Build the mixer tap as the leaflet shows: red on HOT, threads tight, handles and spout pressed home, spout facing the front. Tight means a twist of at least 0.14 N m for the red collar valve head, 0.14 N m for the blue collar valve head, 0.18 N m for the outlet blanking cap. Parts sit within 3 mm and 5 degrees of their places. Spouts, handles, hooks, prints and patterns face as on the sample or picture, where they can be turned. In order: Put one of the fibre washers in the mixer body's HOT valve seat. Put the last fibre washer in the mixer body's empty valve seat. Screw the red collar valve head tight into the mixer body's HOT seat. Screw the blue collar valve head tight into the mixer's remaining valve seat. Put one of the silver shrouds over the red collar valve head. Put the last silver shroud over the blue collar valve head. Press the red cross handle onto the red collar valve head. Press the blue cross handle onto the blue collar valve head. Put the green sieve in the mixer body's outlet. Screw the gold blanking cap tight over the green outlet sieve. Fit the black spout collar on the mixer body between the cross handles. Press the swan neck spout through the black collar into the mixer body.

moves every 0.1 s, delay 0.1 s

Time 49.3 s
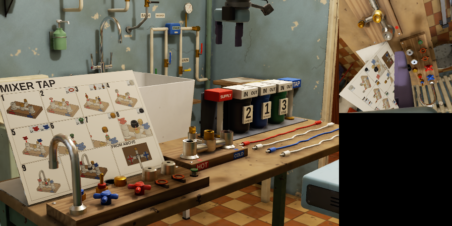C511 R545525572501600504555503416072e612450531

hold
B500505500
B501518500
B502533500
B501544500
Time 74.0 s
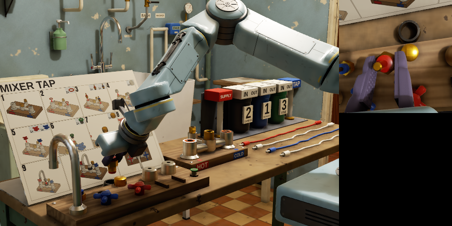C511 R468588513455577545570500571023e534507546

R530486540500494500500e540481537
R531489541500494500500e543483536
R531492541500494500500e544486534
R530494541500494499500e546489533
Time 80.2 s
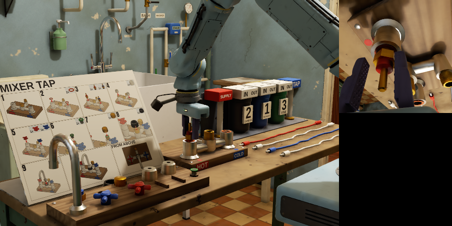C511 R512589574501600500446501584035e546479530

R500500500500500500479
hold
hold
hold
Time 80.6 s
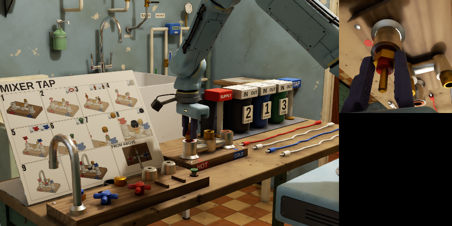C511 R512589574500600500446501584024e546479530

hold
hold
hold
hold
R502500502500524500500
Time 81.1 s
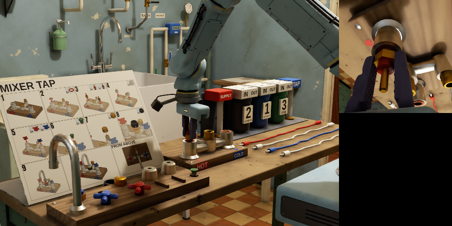C511 R512589574500600500446501584023e546479530

R505500502500549500500
R506500501500558500500
R506500500500558500500
R506500499500558500500
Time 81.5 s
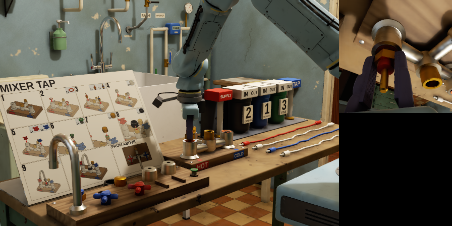C511 R514589575500600500499500600023e543480525

R505500497500557500500
R505500496500556500500
R504500495500555500500
R503500494500555500500
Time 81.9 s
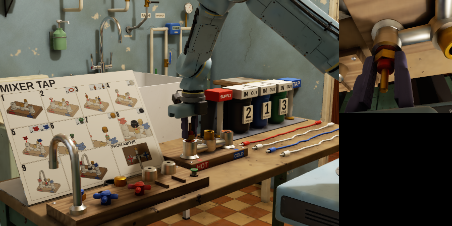C511 R516589574500600500575500566023e539482519

R502500494500555500500
R500500494500554500500e490509482
R499500494500552500500e490510482
R498500494501552500500
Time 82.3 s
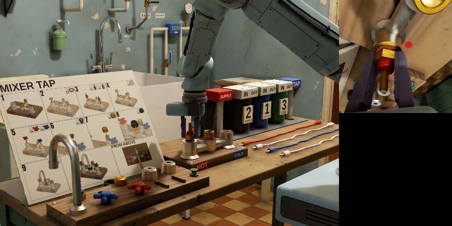C511 R517589572500600500600500490023e535486512

R497500494500551500500
R496500495500550500500
R495500496500550500500
R494500497500550500500
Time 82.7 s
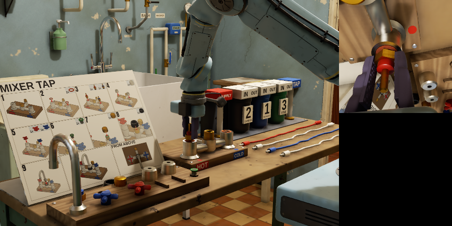C511 R516589570501600500558499418023e532489507

R494500498500549500500
R493500499500548500500
R493500500501548500500
R493500501501548500500e489516488
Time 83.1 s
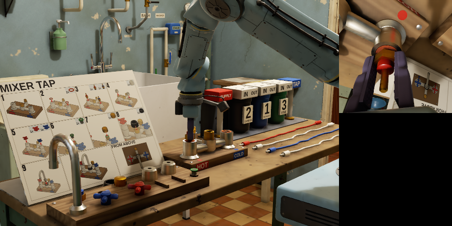C511 R514590569501600500487500401023e530493503

R494500502500548500500e487521487
R494500503500547501500e491516492
R495500504501546500500e494512495
R496500503501532500500e495509497
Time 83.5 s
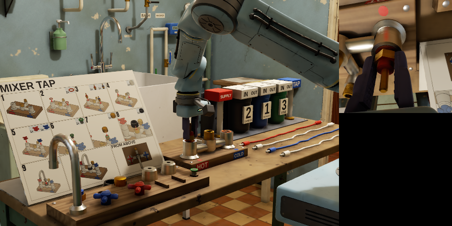C511 R513590569500600500432500427023e526499499

Re497505498
R498499501500502500500
hold
hold
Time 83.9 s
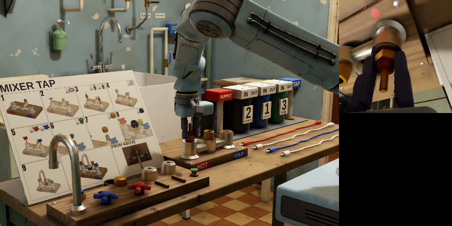C511 R512590570501600500413500450023e524502498

R499499501500499500512
hold
R499500500
hold
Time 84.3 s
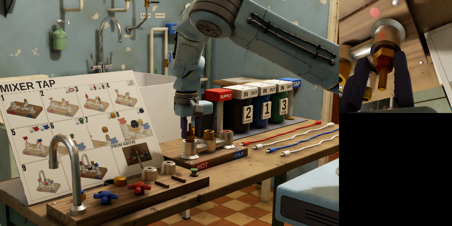C511 R512589570501600500413500450035e524502499

R500501500500499500500
R499500499500492500500
R498500496500482500500
R500500495500469500500
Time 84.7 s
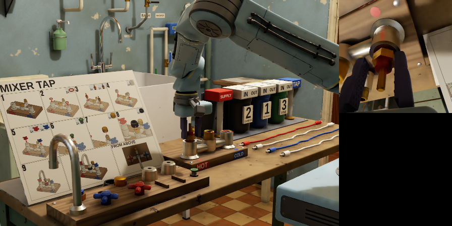C511 R511590570501600500418500443035e524502499

R503500495500459500500
R505500496500454500500
R506500497500453500500
R507500499500453500500
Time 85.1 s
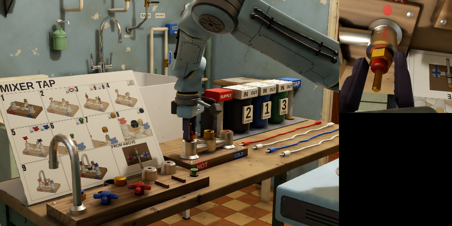C511 R513590568500600500466500406035e526499498

R507500500500452500500
R507500501500453500500
R507500502500452500500
R506500503501453500500
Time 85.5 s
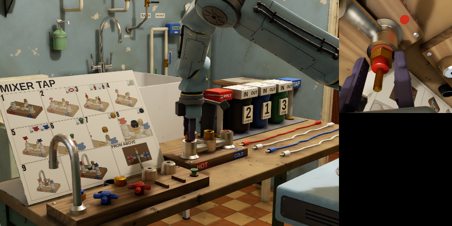C511 R516590568501600500535499406035e528496500

R505500504500453500500e503496505
R505500505500452500500e503496507
R504500506500451500500e503495509
R503499507500451500500e503495510
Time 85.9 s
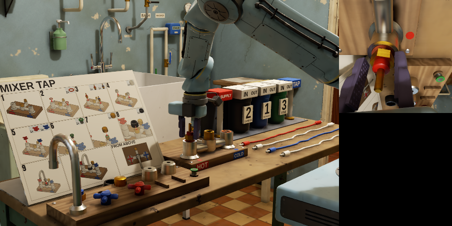C511 R518590570500600500588500452035e529494502

R501500507500451500500
R500500507500449500500
R499500508500449500500
R497500507500448500500
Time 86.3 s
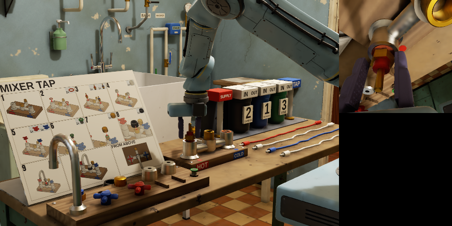C511 R518590573500600500597500524035e531491507

R496500506500447500500
R495499505500447500500
R494500505500446500500e503498509
R493500503500446500500e503498508
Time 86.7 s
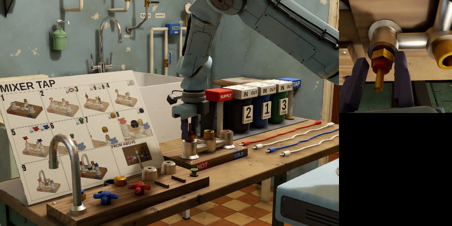C511 R517589575500600500559500580035e533489512

R492500502500445499500
R492500500500443499500
R492500498500444500500
R492500496500444500500
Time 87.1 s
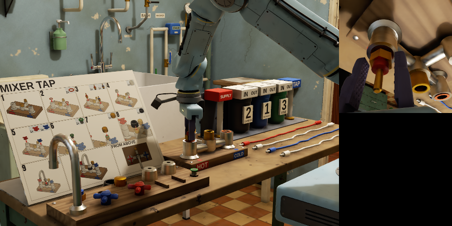C511 R513590576501600500471500596035e535488516

R493500495500443500500
R495500494500442500500
R497500493500444500500
R498500492500443500500
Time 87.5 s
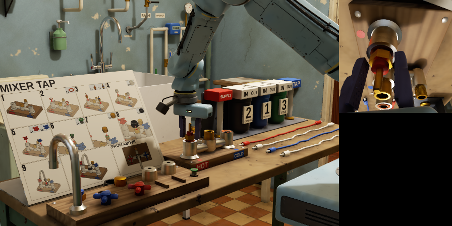C511 R510590574500600500409500541035e538484520

R499500492500443499500
R501500493500448499500
R504500495500460500500
R505500498500474500500
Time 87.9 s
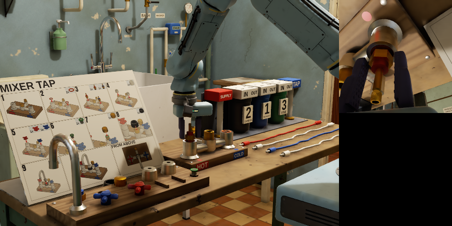C511 R510590571501600500404501471035e543480524

R503500500500488500500
hold
hold
R500500500500500500479
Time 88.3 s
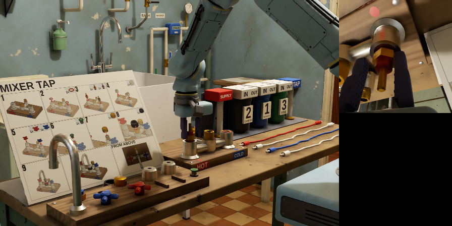C511 R511590570500600500414500449035e545479526

hold
hold
hold
hold
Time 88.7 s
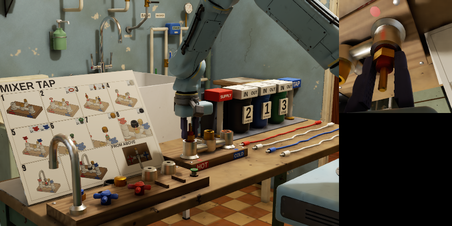C511 R512590570500600500414500449023e545479526

hold
hold
hold
R499500501500524500500
R498500504500547500500
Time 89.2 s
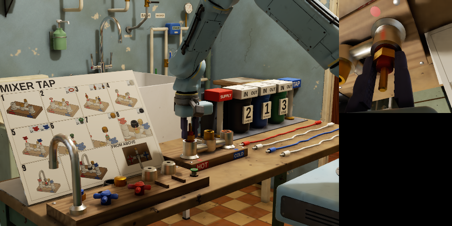C511 R512590570500600500414500449023e545479526

R499500505500555500500
R500500505500557500500
R501500504500557500500
R502500504500557500500
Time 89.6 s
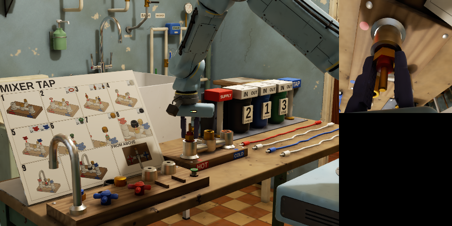C511 R512590573501600500405501532023e540482521

R503500503500556500500
R504500502500555500500
R504500501500556501500
R505500500500556501500
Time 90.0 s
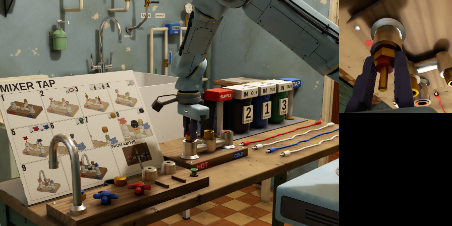C511 R513590575501600500460500592023e537485517

R505500499500555500500
R504500498500554500500
R504500497500553501500
R503500496500553500500e493507486
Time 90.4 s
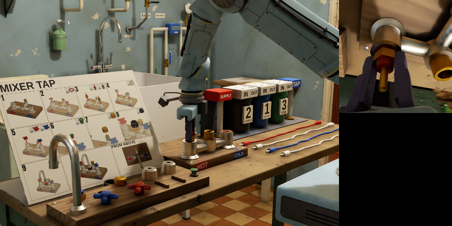C511 R516590574501600500540500592023e534488513

R503500496500552500500e490511484
R502500495501552500500e492509485
R501500495501551500500e495506488
R500500495500551500500e496506489
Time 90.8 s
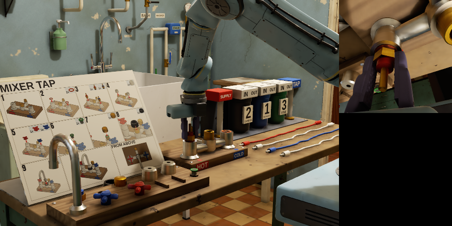C511 R517590573501600500593500537023e531492508

R499500495500550500500e496506489
R498500495501550500500e496505490
R497500495500550500500e496504491
R497500495500550500500e496505491
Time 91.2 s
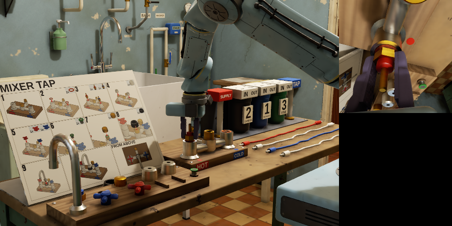C511 R517590571501600500596499473023e529494504

R496500496501548500500e497505491
R495500497500548500500e497505493
R495500497500549500500e497506494
R495500498500549500500e497505494
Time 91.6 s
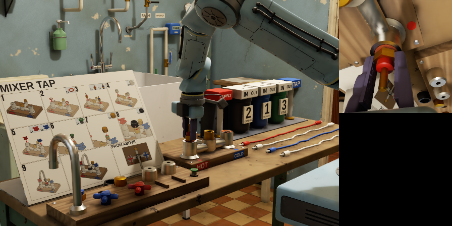C511 R516590569500600500553499415023e527496501

R495500499500549500500e497505496
R495500500500549500500e497505497
R495499501500549500500e497505498
R495499502500549500500
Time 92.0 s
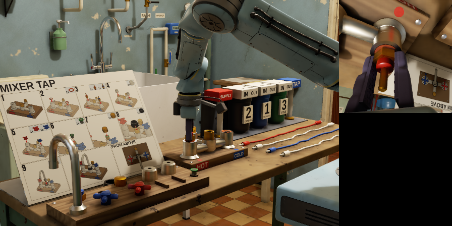C511 R513590569500600500474500403023e526499499

R496499502500548500500
R496499503500548500500e496507499
R497499502500536500500e495510496
R498499501500516500500
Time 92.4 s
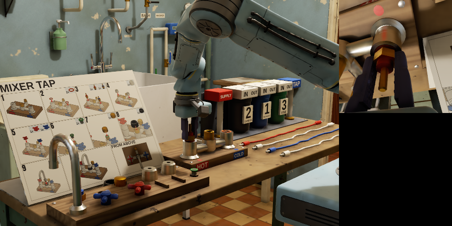C511 R512590570500600500422500438023e525501499

R499499500500504500500
hold
R499499499500500500512
hold
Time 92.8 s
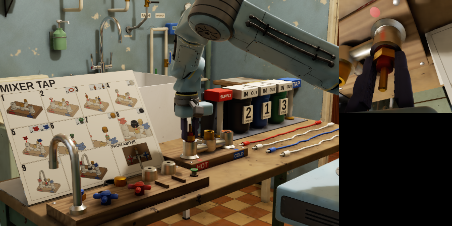C511 R512590571500600500413500450023e524503498

hold
hold
hold
R500500499500494500500
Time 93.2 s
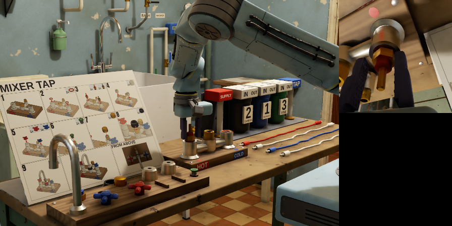C511 R511590570500600500413500450035e524503498

R499500496500484500500
R500500494500472500500
R502500494500461500500e501498495
R505500496500455500500e501498496
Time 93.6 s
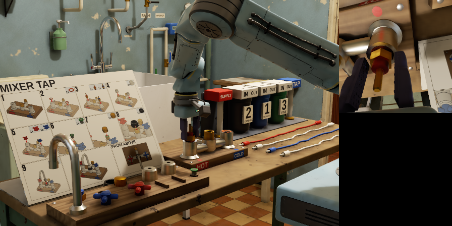C511 R511590569500600500433500426035e524502497

R506500498500453500500e502497498
R507500499500453500500
R507500499501453500500
R507500500501453500500
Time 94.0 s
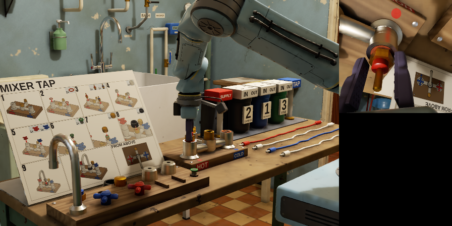C511 R514590568500600500496500400035e525501497

R507500502500453500500e510482513
R506500504500452500500e511480517
R506499504500452500500
R504500504500452500500
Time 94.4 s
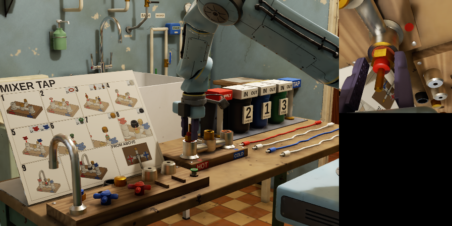C511 R517590569500600500562500422035e528495501

R504500506500452500500
R503500507500450500500
R502500507500450500500
R500500507500451500500
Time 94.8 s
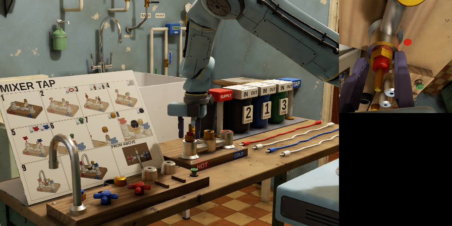C511 R518590571500600500599500483035e530491505

R499500507500450500500e503497509
R498500507500448500500
R496500507500447500500
R495500506500447500500
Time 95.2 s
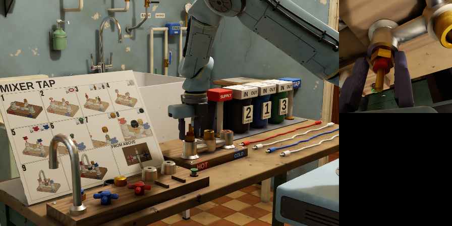C511 R518590574500600500588500547035e532490510

R494500504500446500500
R493500504500446500500
R492499502500445500500
R492500500500444500500
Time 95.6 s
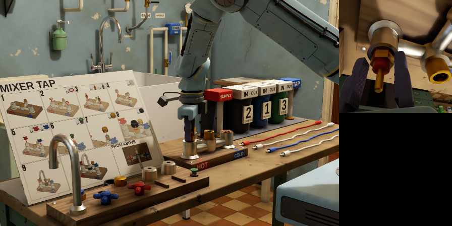C511 R515590576500600500517500599035e535488515

R492500498500443500500
R493500498500444500500e505495506
R494500496500444500500e505495506
R494500494500443500500e508493507
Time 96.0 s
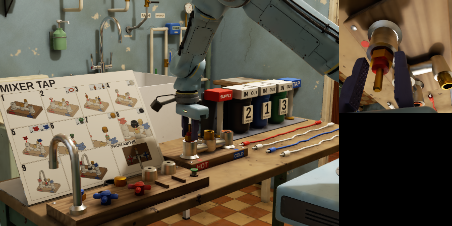C511 R512590575500600500438500578035e537485519

R496500493500443500500e510492508
R498500492500443500500e510491508
R499500492501444500500e511491509
R500500492501446500500e512491511
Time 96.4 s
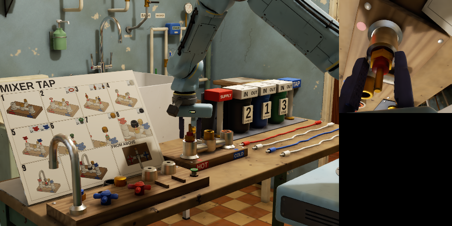C511 R510590572500600500400500504035e541482523

R503500495500458499500e512492512
R505499498500472499500
R504500499500486500500
hold
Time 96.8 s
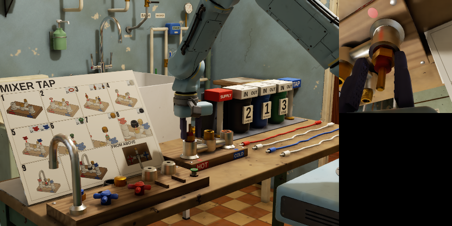C511 R511590570501600500413500451035e546478527

hold
R500500501500500500500
hold
hold
R500500500500500500479
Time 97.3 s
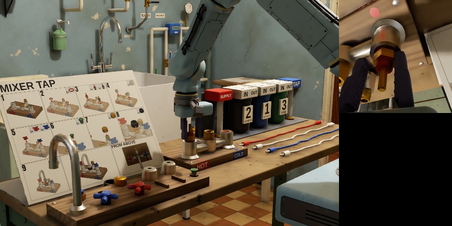C511 R512590570500600500414500449035e546478528

hold
hold
hold
hold
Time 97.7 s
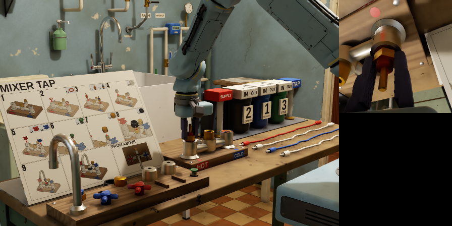C511 R512590570500600500414500449023e546478528

hold
R499500499
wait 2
R498500501500524500500
R497500504500547500500
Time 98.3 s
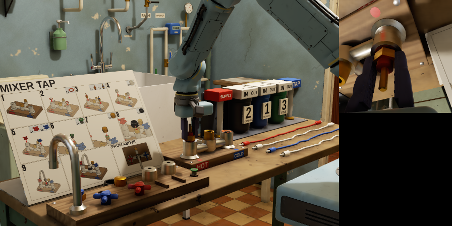C511 R512590570500600500414500449023e546478528

R498500504500555500500
R499500505500556500500
R500500504500557500500
R501500504500556501500
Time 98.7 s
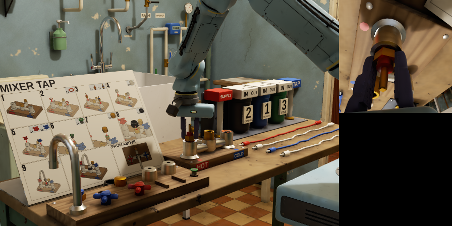C511 R512590573501600500405501532023e542481523

R502500503500556501500
R503500503500557500500
R504500502500556501500
R504500501500556501500
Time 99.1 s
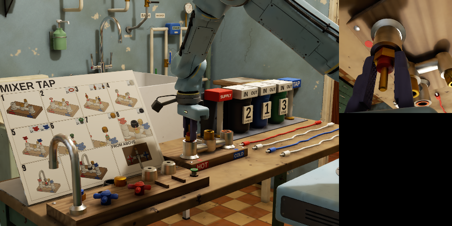C511 R513590574501600500460501592023e538485519

R504500499500557500500
R504500498500557500500
R503500497500555501500
R503500497501553500500
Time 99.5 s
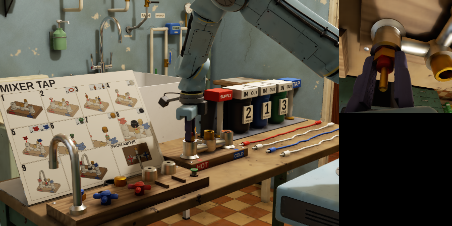C511 R516590574501600499542500591023e535487515

R502500496500553500500e492508486
R502500495500554501500e490511483
R500500495501553500500
R500500495501551500500
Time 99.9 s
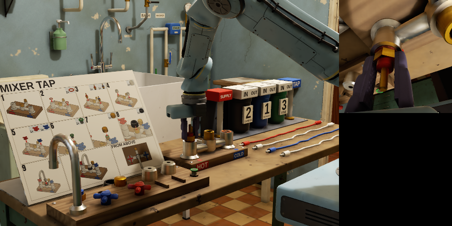C511 R517590573501600499594500533023e531491509

R499500495500550500500
R498500495500550500500
R497500495501550500500
R496500495501549500500
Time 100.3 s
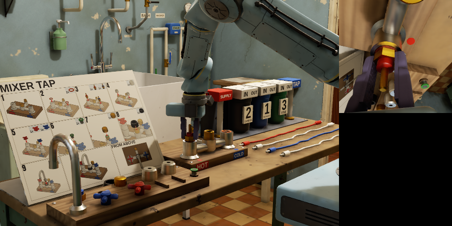C511 R517590571501600499592499460023e529493505

R496500496500548500500e495507490
R495500497500548500500
R495500497501548500500
R494500498500549500500
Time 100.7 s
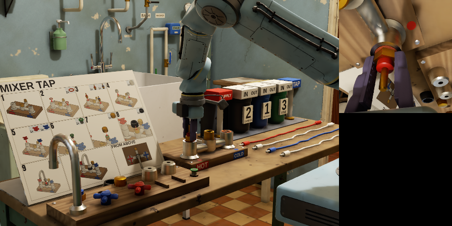C511 R515590569500600500542499409023e528496502

R494500499500549500500
R494500500500548500500
R494500501500549500500e496508496
R494500501500549500500
